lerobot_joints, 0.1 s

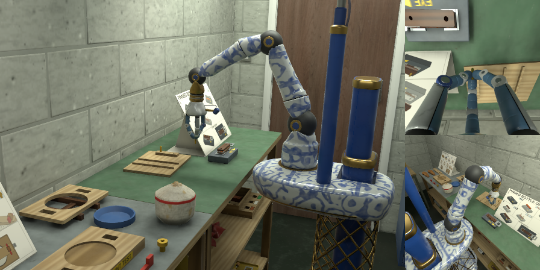R joints 15 22 22 104 -10 56 -51, 501 21 114, 1 0 -100, 47 88 0, 1, tips 0 -9 147, 8 4 147, -7 4 148. Torso joints 512. Base. Camera -245 1772 619, 36 -90 -26, -92 -38 3
{"j1.pos": 15.4, "j2.pos": 21.5, "j3.pos": 22.4, "j4.pos": 103.6, "j5.pos": -9.9, "j6.pos": 56.2, "j7.pos": -50.9, "grip.pos": 1, "thumb_x.pos": 0.0, "thumb_y.pos": -8.9, "thumb_z.pos": 147.0, "index_x.pos": 8.3, "index_y.pos": 3.6, "index_z.pos": 147.3, "middle_x.pos": -7.3, "middle_y.pos": 3.7, "middle_z.pos": 147.7, "t1.pos": 512.3, "forward.pos": 0.0, "left.pos": 0.0, "turn_left.pos": 0.0}

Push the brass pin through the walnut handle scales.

{"j1.pos": 19.9, "j2.pos": 15.3, "j3.pos": 22.4, "j4.pos": 112.4, "j5.pos": -7.3, "j6.pos": 53.7, "j7.pos": -55.9, "grip.pos": 0, "thumb_x.pos": 0.0, "thumb_y.pos": -4.8, "thumb_z.pos": 145.0, "index_x.pos": -1.5, "index_y.pos": -0.1, "index_z.pos": 142.0, "middle_x.pos": 1.9, "middle_y.pos": 0.2, "middle_z.pos": 143.4, "t1.pos": 512.3, "forward.pos": 0.0, "left.pos": 0.0, "turn_left.pos": 0.0}
